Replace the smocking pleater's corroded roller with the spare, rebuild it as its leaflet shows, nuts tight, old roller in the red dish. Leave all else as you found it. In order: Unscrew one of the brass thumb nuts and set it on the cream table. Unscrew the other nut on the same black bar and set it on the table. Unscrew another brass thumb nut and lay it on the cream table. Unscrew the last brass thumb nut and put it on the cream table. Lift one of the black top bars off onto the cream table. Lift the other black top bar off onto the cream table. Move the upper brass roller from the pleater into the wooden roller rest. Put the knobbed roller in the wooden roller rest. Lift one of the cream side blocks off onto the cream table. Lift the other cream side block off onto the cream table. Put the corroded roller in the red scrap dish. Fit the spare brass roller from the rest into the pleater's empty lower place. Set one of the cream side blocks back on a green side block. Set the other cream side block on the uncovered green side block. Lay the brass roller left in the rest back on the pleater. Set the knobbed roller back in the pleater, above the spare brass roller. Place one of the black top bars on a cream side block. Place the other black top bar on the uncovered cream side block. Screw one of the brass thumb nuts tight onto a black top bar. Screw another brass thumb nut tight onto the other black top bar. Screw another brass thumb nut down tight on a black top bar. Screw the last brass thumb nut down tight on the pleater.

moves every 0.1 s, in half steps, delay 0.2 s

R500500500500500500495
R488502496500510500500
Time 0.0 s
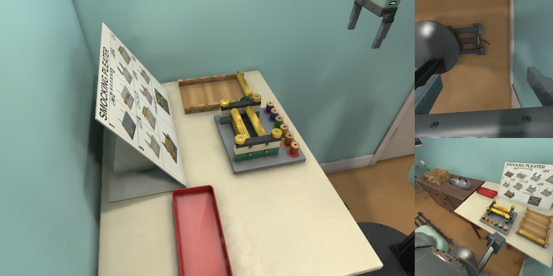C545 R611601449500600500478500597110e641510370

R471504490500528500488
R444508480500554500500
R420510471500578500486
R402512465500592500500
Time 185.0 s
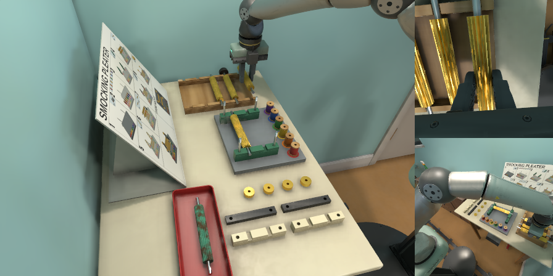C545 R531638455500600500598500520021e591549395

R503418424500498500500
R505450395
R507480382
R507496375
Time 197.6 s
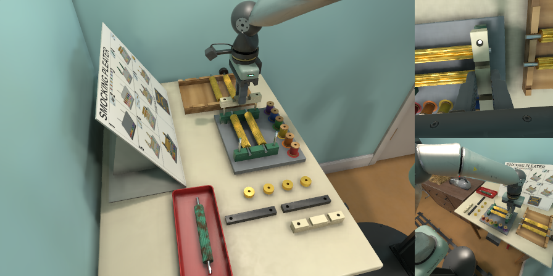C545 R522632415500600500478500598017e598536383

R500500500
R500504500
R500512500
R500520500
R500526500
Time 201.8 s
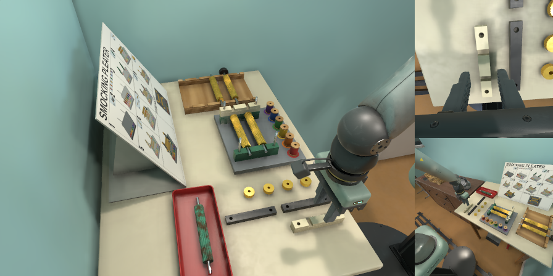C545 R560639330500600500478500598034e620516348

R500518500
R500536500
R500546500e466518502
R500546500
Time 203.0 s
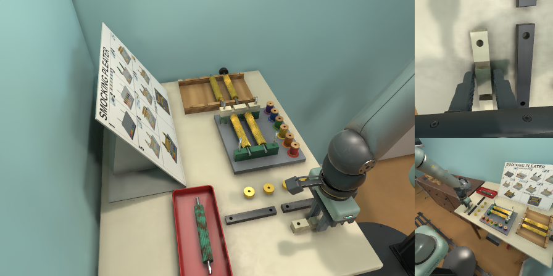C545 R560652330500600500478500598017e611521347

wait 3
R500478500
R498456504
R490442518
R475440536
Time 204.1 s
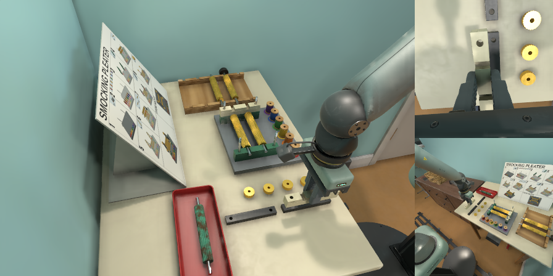C545 R551635342500600500478500598017e618516354

R443452580
R446454577
R454462567
R464470554
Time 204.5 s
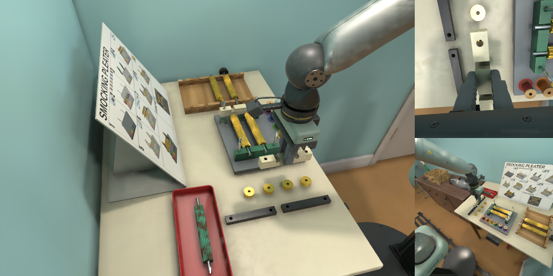C545 R539624360500600499478501598017e616518360

R475478536
R484486521
R491492512
R495496508
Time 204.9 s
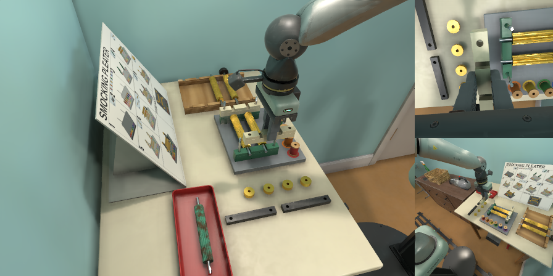C545 R533619369500600500478500598017e613519362

hold
hold
hold
R496500512
R494502525
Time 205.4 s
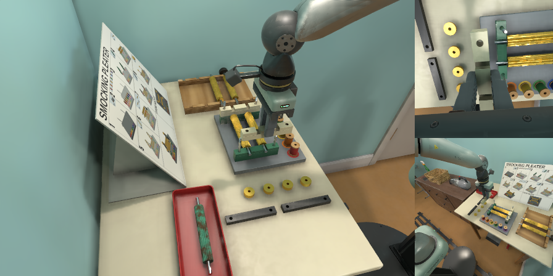C545 R532619369500600500478500598017e613519363

R492508537
R493512539
R493518527
R497524514
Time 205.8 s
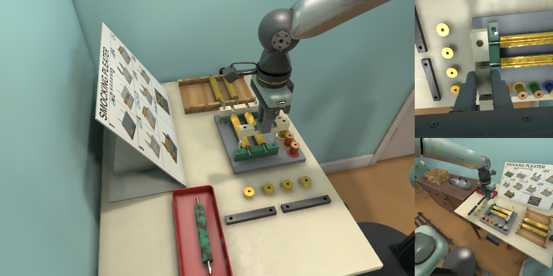C545 R531620375500600500478500598017e611521365

R499524505
R501520502
R500520500
R499520498
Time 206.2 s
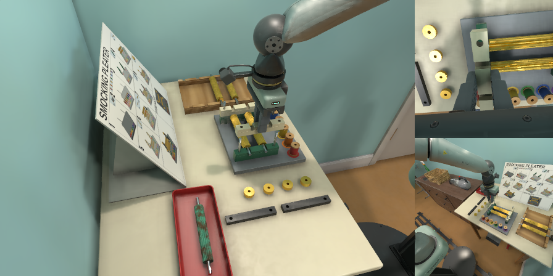C545 R530625378500600500478500598017e608523366

R499518498
R502518499
R500518500
R500516500
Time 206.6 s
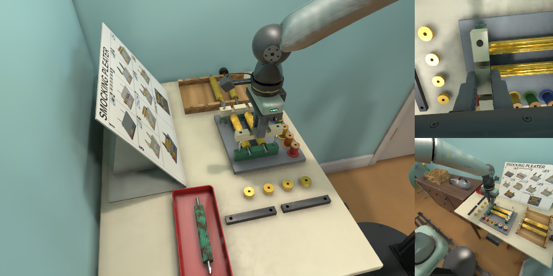C545 R530630378500600500478500598017e607524367

R500510500
hold
hold
R501502502
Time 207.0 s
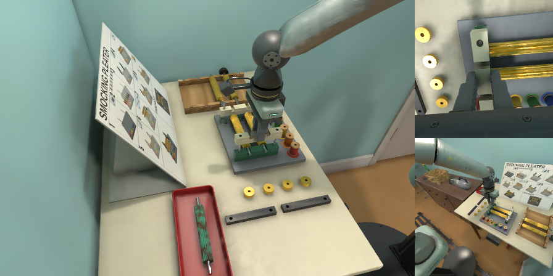C545 R530631378500600500478500598017e606524367

R501496502
hold
R500498500
R500504500
R500508500
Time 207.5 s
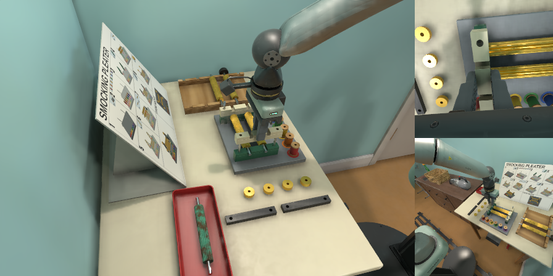C545 R530631378500600500478500598017e606524367

R500506500
hold
hold
R502500499
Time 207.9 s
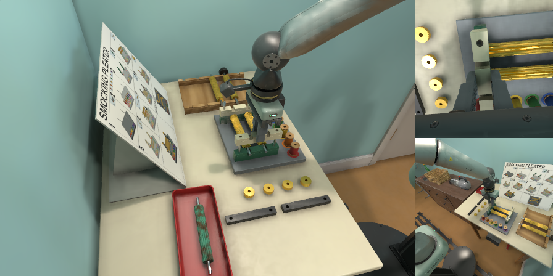C545 R530632378500600500478500598017e606525367

R502504499
R499512498
R499520498
R500526500
R501526502
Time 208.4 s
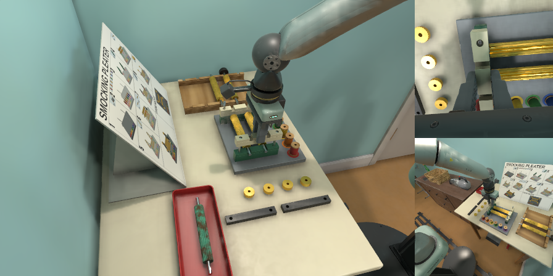C545 R530634378500600500478500598017e605526367

R500522500
R500516500
hold
R500502500
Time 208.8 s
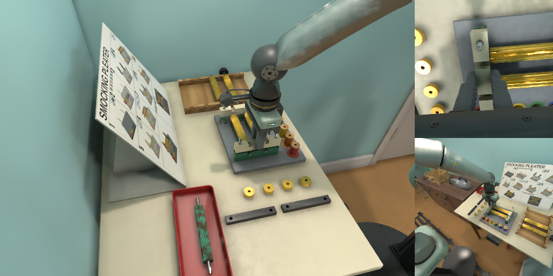C545 R530640378500600500478500598017e602527368

hold
hold
R500502500500500500517
hold
hold
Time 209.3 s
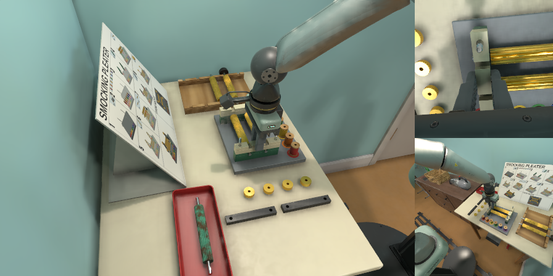C545 R530640378500600500478500598034e602527368

hold
R500490500
R500472500
R500454500
R500444500
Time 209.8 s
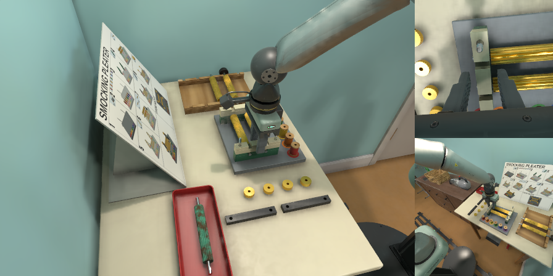C545 R530638378500600500478500598034e603526367

R497442514500514500500
R488444538500540500500
R478460569500560500500
R468482596500566500500
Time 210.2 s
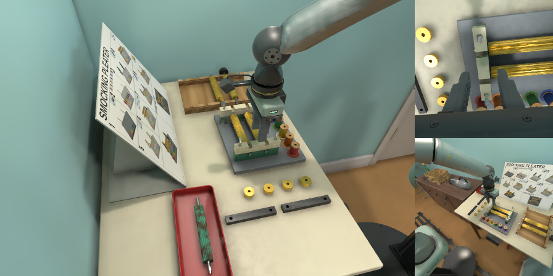C545 R530626380500600500487500599034e607523367

R464498612500568500500
R463502618500568500500
R463502618500568500500
R462504616500568500500
